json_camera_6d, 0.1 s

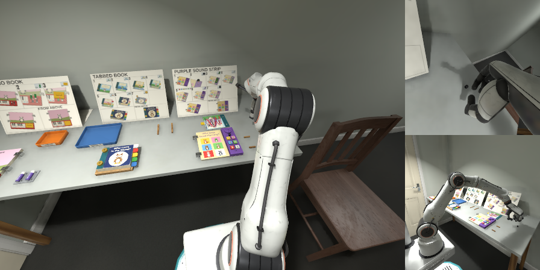R 334 -111 941, -2 72 70, 81 -40 43, 6, tips 25 47 154, 25 87 157, 9 62 105, -14 57 94, -30 56 84. Base. Camera 639, 0 -71 -70
{"arm": {"position": [0.334, -0.111, 0.941], "rotation": [-0.592, -0.568, 0.572, 0.806, -0.402, 0.435], "gripper": 0.006, "thumb": [0.025, 0.047, 0.154], "index": [0.025, 0.087, 0.157], "middle": [0.009, 0.062, 0.105], "ring": [-0.014, 0.057, 0.094], "little": [-0.030, 0.056, 0.084]}, "base": [0.000, 0.000, 0.000]}

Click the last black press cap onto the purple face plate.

{"arm": {"position": [0.361, -0.109, 0.973], "rotation": [-0.556, -0.588, 0.587, 0.831, -0.394, 0.393], "gripper": 0.006, "thumb": [0.025, 0.047, 0.154], "index": [0.025, 0.087, 0.157], "middle": [0.009, 0.062, 0.105], "ring": [-0.014, 0.057, 0.094], "little": [-0.030, 0.056, 0.085]}, "base": [0.000, 0.000, 0.000]}
